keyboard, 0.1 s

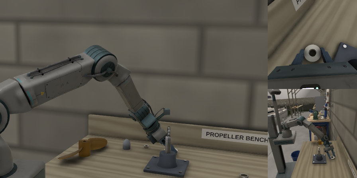R 171 491 1418, 63 75 18, 28 -1 -96, 54. Camera 1337, 0 17 99, 100 -3 0

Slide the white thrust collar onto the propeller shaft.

> r19 e1 x9
